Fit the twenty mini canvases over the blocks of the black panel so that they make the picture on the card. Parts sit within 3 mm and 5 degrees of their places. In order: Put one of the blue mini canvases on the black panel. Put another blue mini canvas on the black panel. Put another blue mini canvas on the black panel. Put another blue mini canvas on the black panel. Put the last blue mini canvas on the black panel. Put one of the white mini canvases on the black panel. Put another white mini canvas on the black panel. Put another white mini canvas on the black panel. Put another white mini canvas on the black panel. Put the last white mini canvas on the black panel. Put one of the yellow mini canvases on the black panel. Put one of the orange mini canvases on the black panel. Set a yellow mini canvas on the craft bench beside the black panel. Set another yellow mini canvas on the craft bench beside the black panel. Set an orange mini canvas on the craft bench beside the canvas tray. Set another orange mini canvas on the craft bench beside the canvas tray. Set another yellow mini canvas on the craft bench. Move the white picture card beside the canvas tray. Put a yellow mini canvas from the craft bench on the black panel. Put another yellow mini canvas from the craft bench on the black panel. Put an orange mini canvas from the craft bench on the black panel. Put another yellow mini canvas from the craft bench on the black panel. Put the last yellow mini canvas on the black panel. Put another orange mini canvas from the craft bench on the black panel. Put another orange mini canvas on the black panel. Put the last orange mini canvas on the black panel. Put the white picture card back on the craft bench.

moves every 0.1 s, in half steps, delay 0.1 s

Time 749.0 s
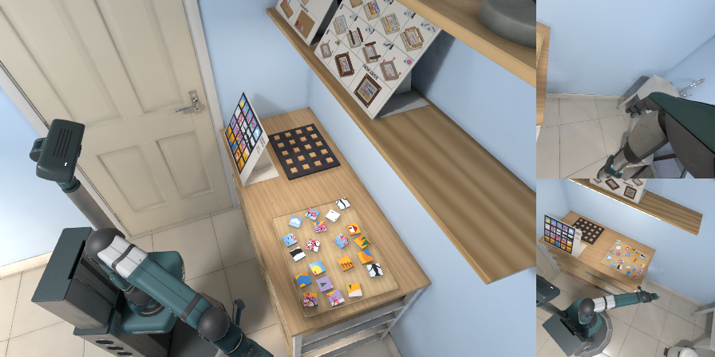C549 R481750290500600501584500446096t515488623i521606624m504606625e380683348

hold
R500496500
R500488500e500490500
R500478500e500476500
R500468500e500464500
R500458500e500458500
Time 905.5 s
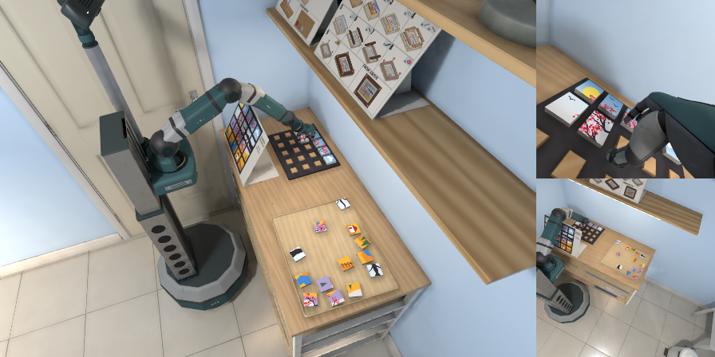C549 R534791561496599513596500527037t516511624i514583626m506543569e451680516

R501498416502516500500i501500500m500500504
R497500387504522500500
R496500365504528500500
R494500359504530502500
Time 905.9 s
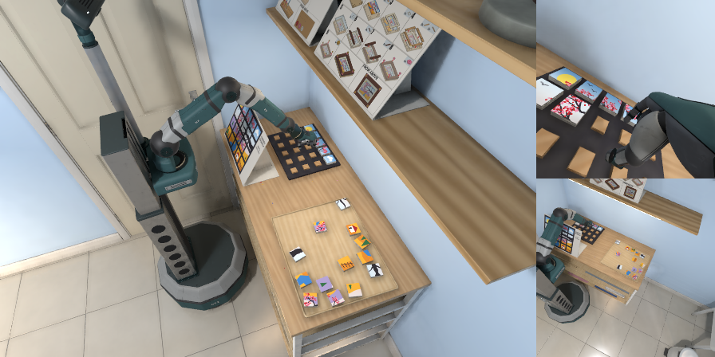C549 R534790543498599516599500514037t516511624i515583626m506543574e451674508

R494500357504530500500
R495500355504532500500
R491500352504532500500
R491500354504532500500
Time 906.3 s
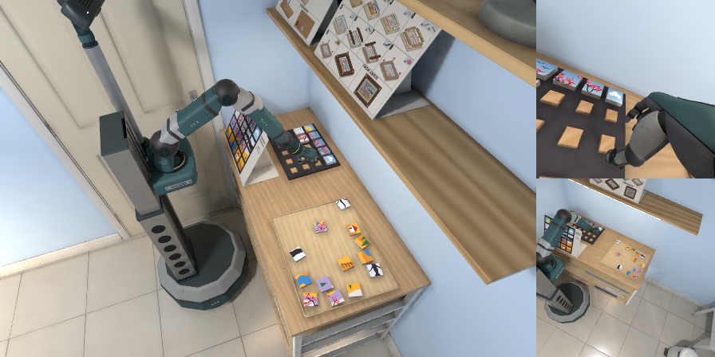C549 R532790514502598519600500492037t516511624i515583626m506543574e451669496

R487500354504532498500
R485500354504534498500
R483500354504534498500
R481502353504534498500
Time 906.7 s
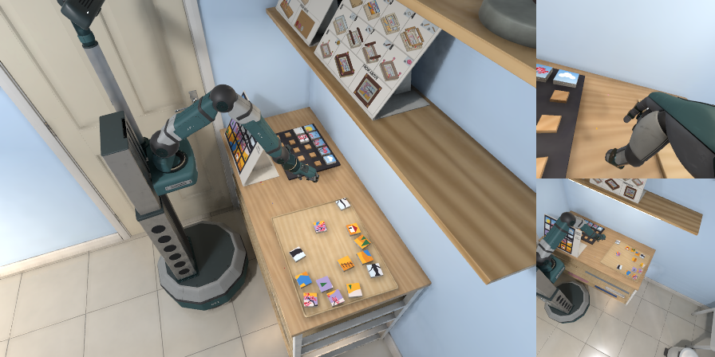C549 R530790485508597522595500469037t516511624i515583626m506543574e450666482

R477500353504534498500
R475500355504534498500
R473500354502534498500
R468500356502532498500
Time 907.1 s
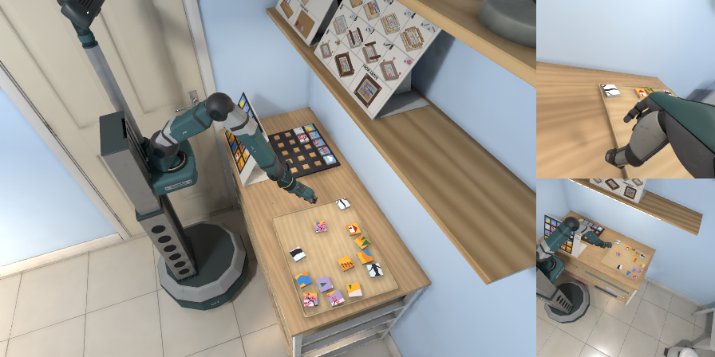C549 R526790457514596523585500447037t516511624i515583626m506543574e448664469

R466500356502534498500
R464500356502534496500
R464500358502532496500
R462502359502532496500
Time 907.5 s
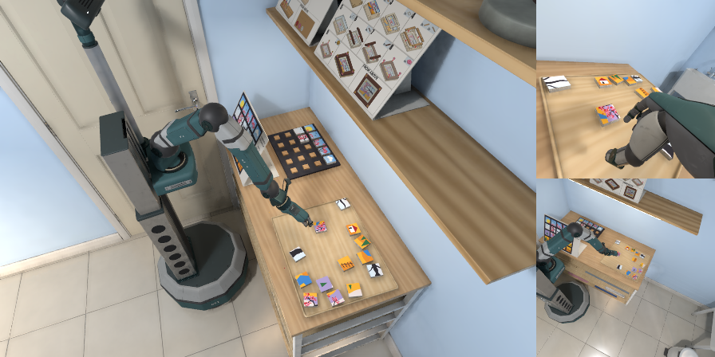C549 R519790428522595521570500428037t516511624i515583626m506543574e444665456

R463506366502530496500
R464514380502526496500
R475520411500518498500
R483524446500512498500
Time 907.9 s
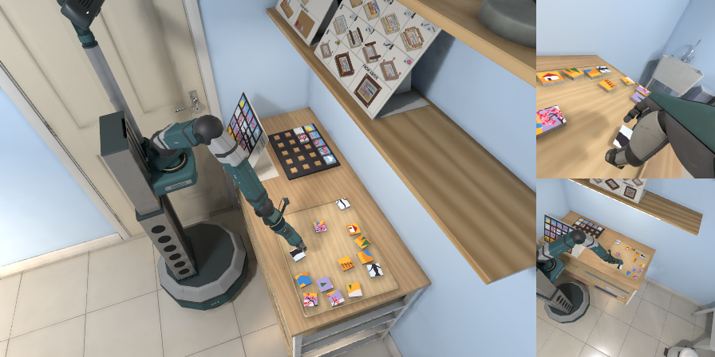C549 R513791403528594518554500416037t516511624i515583626m506543574e440668444

R492516475
R495508489
hold
hold
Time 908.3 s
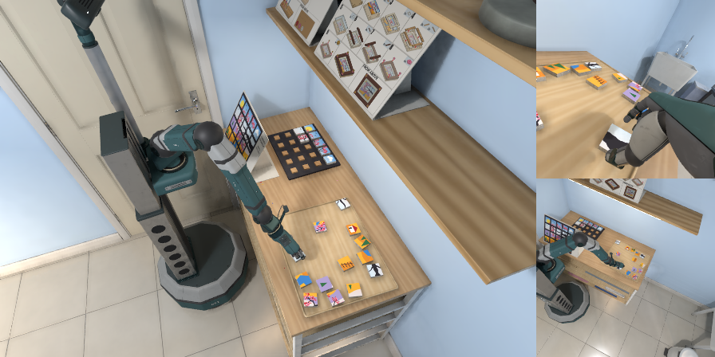C549 R512794398529594517551500414037t516511624i515583626m506543574e440672440

hold
R500512500
R502522500
R502530500
R502528500500498502500
